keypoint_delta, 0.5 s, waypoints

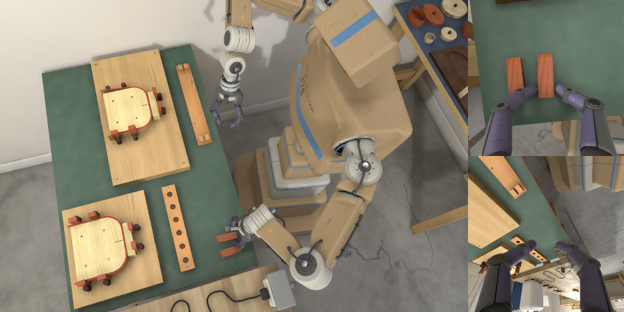R 38 1085 574, -4 93 -38, 96 -7 -29, 31, tips 0 -24 146, 0 24 146. L 78 1315 231, -33 94 -7, -22 0 97, 30, tips 0 24 145, 0 -23 146. Base. Camera 1327, 6 92 38, 100 -6 0

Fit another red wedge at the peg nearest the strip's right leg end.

R500500500t500500500i500500500 L500502500502499493499499507t500496500i500503501 B500500500
